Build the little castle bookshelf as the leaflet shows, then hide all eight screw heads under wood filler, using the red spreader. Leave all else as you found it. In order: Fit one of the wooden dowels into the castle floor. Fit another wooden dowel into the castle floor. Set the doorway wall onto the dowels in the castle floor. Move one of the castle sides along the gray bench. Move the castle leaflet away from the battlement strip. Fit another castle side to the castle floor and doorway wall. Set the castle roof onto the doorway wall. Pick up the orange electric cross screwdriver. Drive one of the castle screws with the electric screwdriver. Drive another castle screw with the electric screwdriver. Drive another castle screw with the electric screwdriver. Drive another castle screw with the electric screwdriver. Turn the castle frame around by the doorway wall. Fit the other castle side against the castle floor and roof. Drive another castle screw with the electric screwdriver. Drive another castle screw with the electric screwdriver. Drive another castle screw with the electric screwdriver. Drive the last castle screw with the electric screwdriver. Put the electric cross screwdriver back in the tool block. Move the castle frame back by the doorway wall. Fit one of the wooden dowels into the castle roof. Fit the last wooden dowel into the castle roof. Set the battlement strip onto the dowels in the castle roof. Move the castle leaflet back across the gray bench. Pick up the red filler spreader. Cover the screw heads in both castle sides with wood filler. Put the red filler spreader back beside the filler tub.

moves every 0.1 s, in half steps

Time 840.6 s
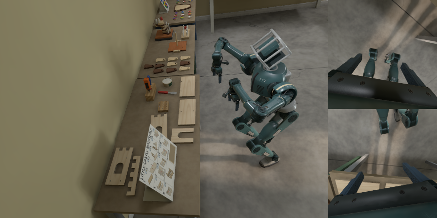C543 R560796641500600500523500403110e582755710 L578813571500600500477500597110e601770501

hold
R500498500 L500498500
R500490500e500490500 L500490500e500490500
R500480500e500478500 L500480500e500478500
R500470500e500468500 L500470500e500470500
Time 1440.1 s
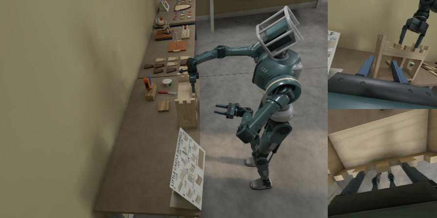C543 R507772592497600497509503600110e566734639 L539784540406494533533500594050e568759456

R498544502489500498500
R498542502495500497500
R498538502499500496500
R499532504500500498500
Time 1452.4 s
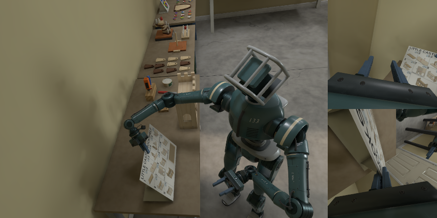C543 R423782458540578452587451493003e465735524 L516785390409494459459500591050e595759350

R502516500
R502510500502500500540
R500504500500500500540
R500502500500500500540
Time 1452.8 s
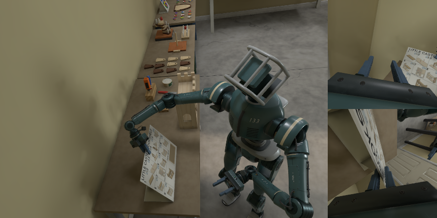C543 R423784458540578452587451493019e465736523 L516785390409494459459500591050e595759350

R500502502500500500536
hold
hold
hold
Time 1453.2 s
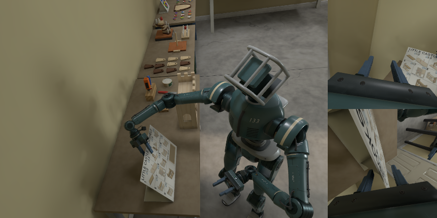C543 R423784458540578452587451493051e465736523 L516785390409494459459500591050e595759350

hold
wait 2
R495488505 L486474488
R488474512 L469446475
R479454522 L461424464e502444475
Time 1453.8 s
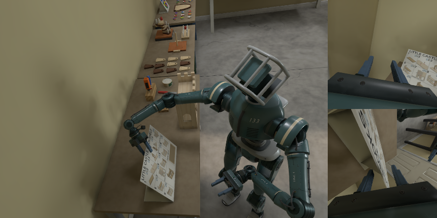C543 R422781459540578452587451492051e465735523 L513779387409494459459500591050e596755348

R474438529e495468493 L461414460e504436475
R478422526e494460491 L462406456e514432475
R487416516 L464404455e515432481
R493432509 L470406456e521434482
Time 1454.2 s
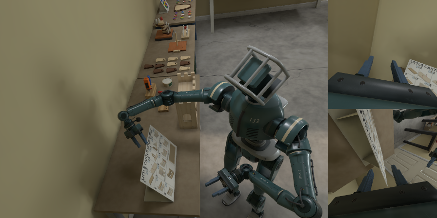C543 R417766464540578452587451493051e464728521 L505759378409494459459500591050e598741343

R497454505 L474404456e528438485
R498476502 L480402457e531436489
L489400457e535436492
Re498496500 L497400458e544440495
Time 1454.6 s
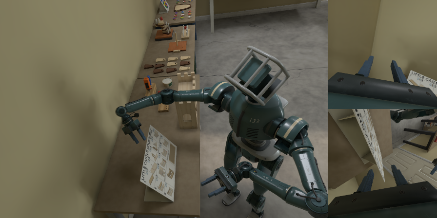C543 R417759465540578452587451492051e463725520 L501738368409494459459500591050e604727341

L505400459e550446498
L514404461e555450501
L517412467
L514434475
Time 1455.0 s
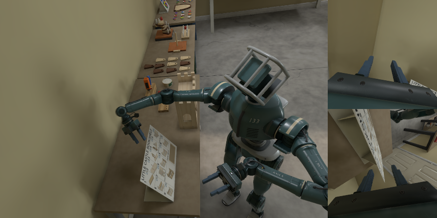C543 R417760465540578452587451493051e463725520 L503718360409494459459499591050e615716341

L509460482
L505482491
L501494496
hold
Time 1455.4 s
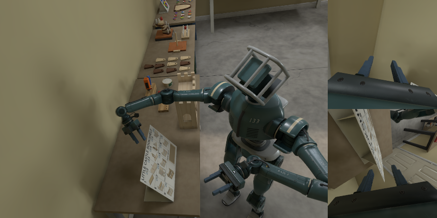C543 R417760465540578452587451493051e463725520 L505712358409494459459499591050e618715341

hold
B499499500
B498497498
B495494496
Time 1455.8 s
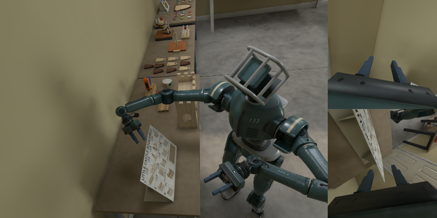C543 R417760466540578452587451492051e463725521 L504712358409494459459499591050e618715342

B490489494
B486484491
B483480488
B479476486
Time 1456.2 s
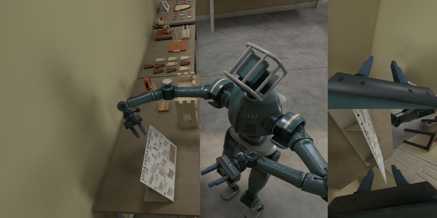C543 R417760478538578451587451490051e465725532 L502712369408494461461499592050e615715349

B476472485
B473469483
B471467481
B470466480
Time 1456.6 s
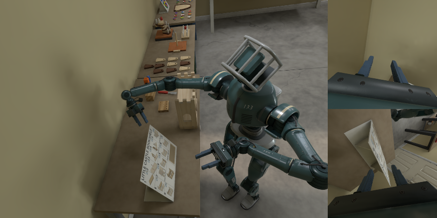C543 R419760504536578449586451486051e469725556 L498712390406494466466499594050e610715365

L500500500 B468464479
B467463478
B467463478
B468463478
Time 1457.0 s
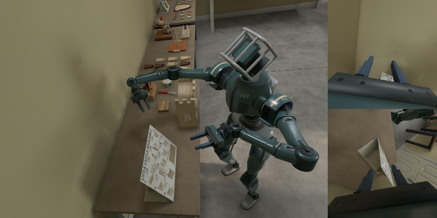C543 R422760536533578447585451480051e476725584 L494712417404494472472499596050e604715385

B469464480
B470465480
B472467481
B474470483
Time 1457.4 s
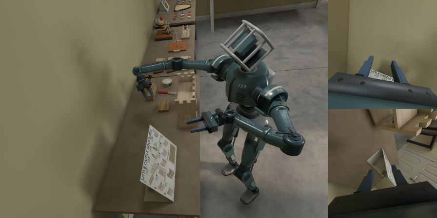C543 R428760566529578445584451475051e484725610 L492712443403494478478499598050e600715404

B476473485
B480477487
B484481489
B487485491
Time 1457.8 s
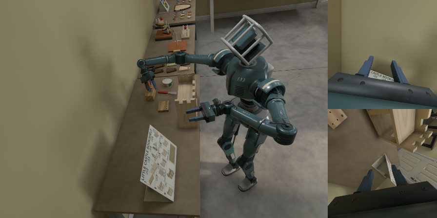C543 R432760586527578444583451472051e491725628 L492712461402494482482499598050e598715417

B491490494
B495495497
B499498499
B500497498
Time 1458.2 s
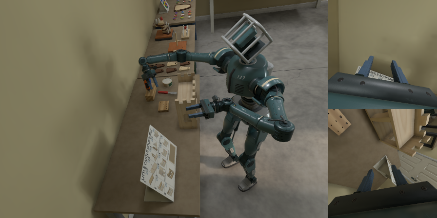C543 R434760591526578444582451471051e493725633 L492712465402494483483499599050e597715420

B499493497
B498489495
B497485494
B497482492
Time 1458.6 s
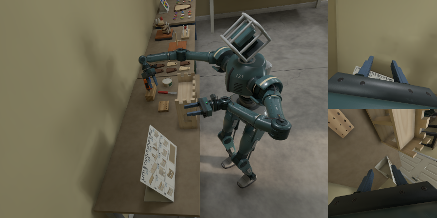C543 R433760597526578443582451470051e493725638 L489712471401494484485499599050e594715425

B496479491
B496476490
B495473488
B495470487
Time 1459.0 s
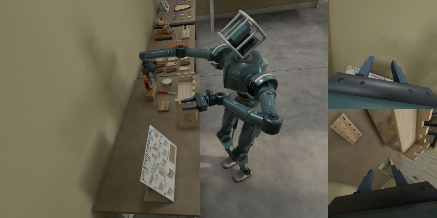C543 R432760612524578443581451467051e493725651 L484712484401494487487499599050e588715435

B494467486
B494466485
B493465484
B493463484
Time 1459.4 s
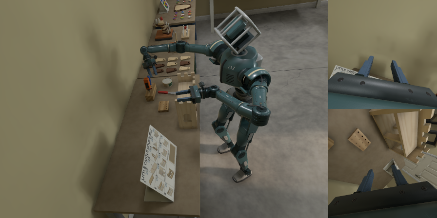C543 R431760634521578442579451464051e494725670 L478712503401494492492499600050e579715449

B493461483
B493461483
B493461483
B493461483
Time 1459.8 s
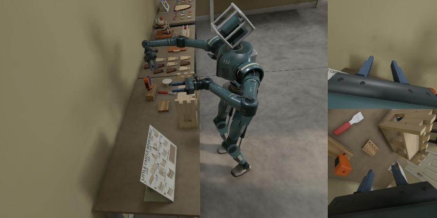C543 R432760659518578441577451460051e496725692 L472712526400494497497499600050e570715467

B493462483
B493463484
B494463484
B494465485
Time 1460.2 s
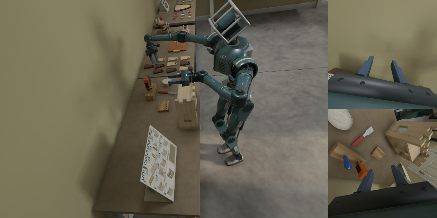C543 R434760683515578440575451456051e499725713 L467712549400494502502499600050e562715485

B494467485
B494469486
B495471487
B496474489
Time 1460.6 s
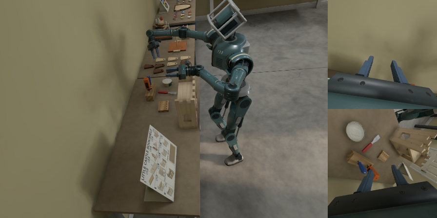C543 R436760703513578439574451453051e503725730 L463712568400494506506499600050e556715500

B496478490
B496481492
B497484493
B498487495
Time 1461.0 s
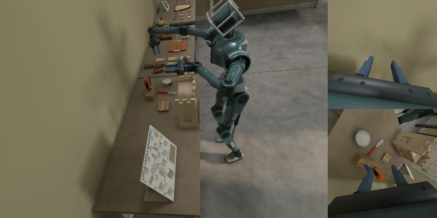C543 R438760716511578439572451451051e506725741 L462712580401494509509499600050e553715509

B499491496
B499495498
hold
hold
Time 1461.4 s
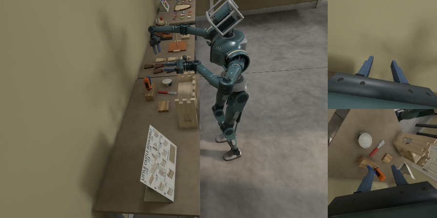C543 R438760720511578439572451450051e506725744 L461712583401494509509499600050e552715512

hold
hold
hold
hold
hold
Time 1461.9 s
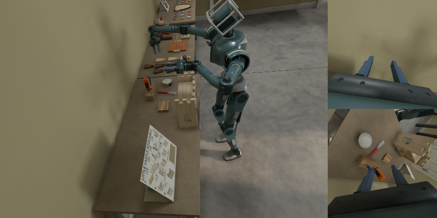C543 R438760719511578439572451450051e506725744 L461712583401494509509499600050e552715512

R499508494502504500500
R500518486506510497500
R500536476511518496500
R498548466515524493500
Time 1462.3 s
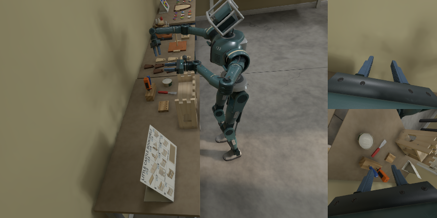C543 R438765715507582443566453441051e508727747 L461712583401494509509499600050e552715512

R497556458517528493500
R497560456517530493500
R499562456517530493500
R499560456517532493500
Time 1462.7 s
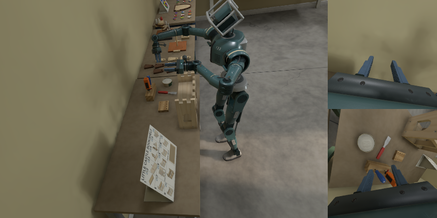C543 R438778706500588453548458423051e510731749 L461712583401494509509499600050e552715512

R499560456519532493500e497506494
R499560456519530495500e488502488
R501560455519530495500
R501560455519532493500
